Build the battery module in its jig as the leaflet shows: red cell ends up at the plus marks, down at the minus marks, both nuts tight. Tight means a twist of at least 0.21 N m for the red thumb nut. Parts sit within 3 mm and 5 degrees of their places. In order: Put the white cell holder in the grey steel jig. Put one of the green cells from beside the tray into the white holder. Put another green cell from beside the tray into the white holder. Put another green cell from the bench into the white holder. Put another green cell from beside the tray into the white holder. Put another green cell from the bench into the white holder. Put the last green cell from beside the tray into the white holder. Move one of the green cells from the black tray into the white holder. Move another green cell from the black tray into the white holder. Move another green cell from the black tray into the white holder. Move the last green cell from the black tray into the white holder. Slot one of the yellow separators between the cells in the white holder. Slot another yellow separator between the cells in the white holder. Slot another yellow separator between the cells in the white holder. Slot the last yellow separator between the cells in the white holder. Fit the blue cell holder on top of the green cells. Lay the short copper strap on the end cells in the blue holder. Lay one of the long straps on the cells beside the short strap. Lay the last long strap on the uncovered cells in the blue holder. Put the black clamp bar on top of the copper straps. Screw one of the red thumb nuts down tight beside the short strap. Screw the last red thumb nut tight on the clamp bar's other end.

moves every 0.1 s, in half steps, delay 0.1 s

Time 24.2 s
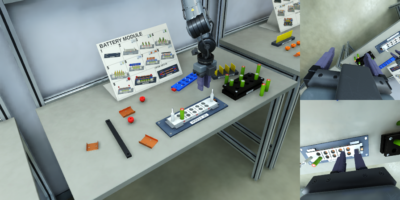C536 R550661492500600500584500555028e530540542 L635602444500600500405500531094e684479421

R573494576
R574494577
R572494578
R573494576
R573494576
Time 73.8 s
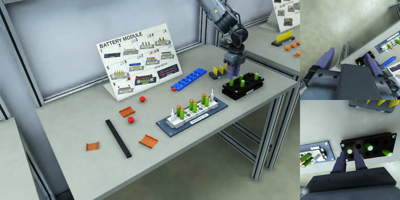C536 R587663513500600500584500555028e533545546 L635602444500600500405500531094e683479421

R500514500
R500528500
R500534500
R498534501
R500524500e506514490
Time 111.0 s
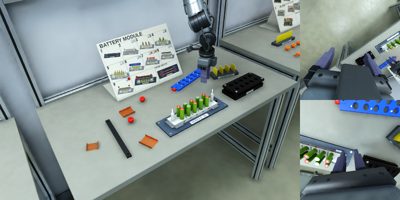C536 R554662510501600501545499589027e528531548 L635602444500600500405500531094e684479421

R534496570500464500500
R533498571498464501500
R535498572499464498500
R534498574500466500500
R534498570498466501500
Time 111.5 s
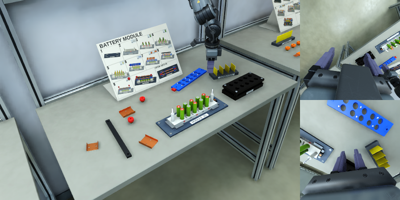C536 R564661530501600501512499599027e528526552 L635602445500600500405500531094e684479421

R535498572500464500500
R534498568500466500500
R530504557498472501500
R522512545500478500500
R513522527500486500500
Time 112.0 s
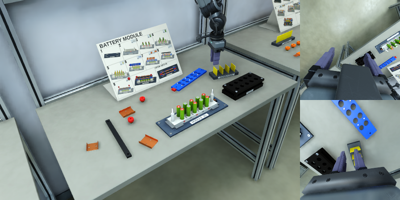C536 R573661549500600500480500598027e529527556 L635602445500600500405500531094e684479421

R506528513500492500500
R503524505
R501516502
R500510500
R499506498
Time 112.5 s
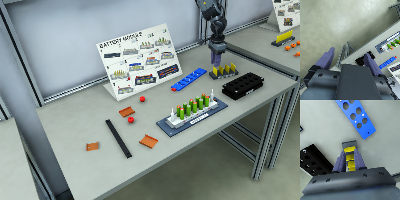C536 R575667553500600501473499596027e531533557 L635602444500600500405500531094e684479421

hold
R500500500
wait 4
R502500499
hold
hold
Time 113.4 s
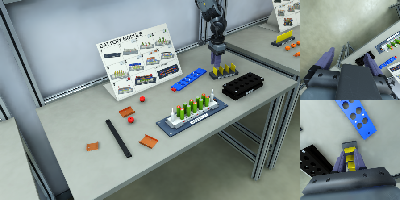C536 R575668553500600501473499596027e532534557 L635602444500600500405500531094e683479421

hold
R500500500500500500529
hold
hold
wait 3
R501508502
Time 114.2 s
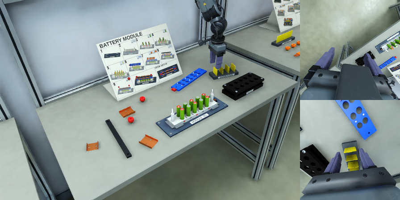C536 R575668553500600501473499596056e532534557 L635602444500600500405500531094e684479421

R503520501e504518494
R504526500
R501528497
R501524502
R500518500
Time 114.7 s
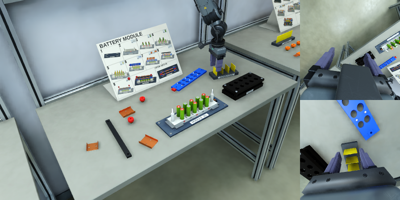C536 R575673553500600501473499596056e533538556 L635602444500600500405500531094e683479421

R497510499
hold
hold
hold
R500502500500500500460
R500502500500500500460
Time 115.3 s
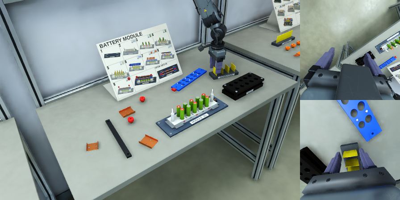C536 R575676553500600501473499596056e534540556 L635602444500600500405500531094e683479421

R500502500499500498460
R500500500
R501500502500500500460
R503500501500500500490
R500500500500500500490
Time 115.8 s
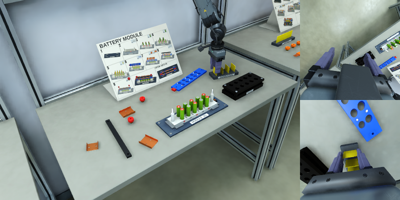C536 R575676553501600500473500596043e534541556 L635602444500600500405500531094e683479421

R500496500500500500490
R500482500
R499468498
R495458494
R489454483500498500500
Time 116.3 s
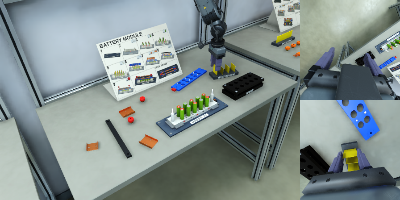C536 R575671552501600500473500596043e533537556 L635602444500600500405500531094e683479421

R477464462500496500500
R467478443500494500500
R456484424500492500500
R448484417500492500500
R446484413500492500500
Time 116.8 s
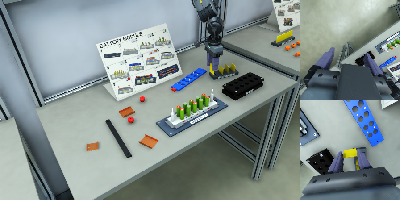C536 R566663538500600500468500595043e529528554 L635602444500600500405500531094e683479421

R448486412502490499500
R448486412502490499500
R448484412500492500500
R448484412500492500500
R446486413500492500500
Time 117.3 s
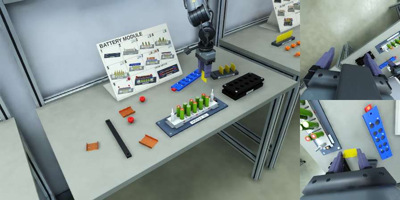C536 R552659513500600500460500592043e527526549 L635602444500600500405500531094e683479421

R445486411500492500500
R448486412500490500500
R448484412501490502500
R448484412501492502500
R448486412500492500500
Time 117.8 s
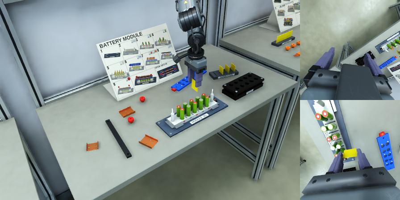C536 R537654489500600501452499588043e527532542 L635602444500600500405500531094e683479421

R447486415500492500500
R453488423500492500500
R461494434500492500500
R473512455
R482530473501498502500
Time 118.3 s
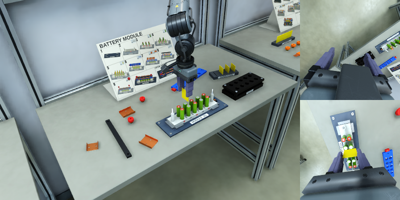C536 R524652468501600501446500584043e529541530 L635602444500600500405500531094e683479421

R492538488e508520476
R498536496
R500526500
R501516502
R500510500
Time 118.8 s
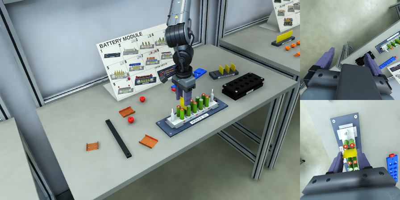C536 R523661465500600501445499584043e531547524 L635602444500600500405500531094e684479421

R498506501
hold
R500500500
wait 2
R500516500
R502530499498498501500
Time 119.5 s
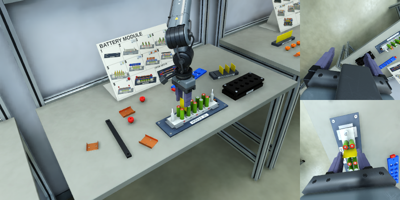C536 R522662465500600501445499584043e531548523 L635602444500600500405500531094e684479421

R504538500
R500538500
R500532500
R500522500
R500518500
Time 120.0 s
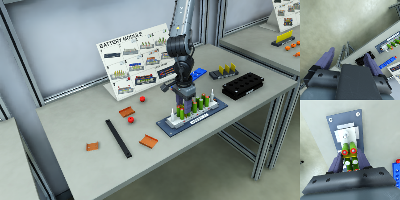C536 R523672465500600501445499583043e534553520 L635602444500600500405500531094e684479421

R500516500
hold
R500502500
hold
hold
R500500500500500500513
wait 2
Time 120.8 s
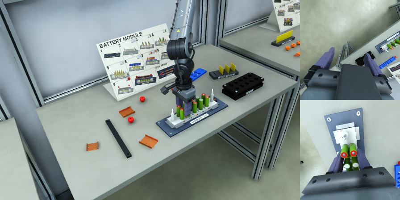C536 R523674465500600500445500583043e536555519 L635602444500600500405500531094e684480421

hold
hold
hold
R500490500
R500474500
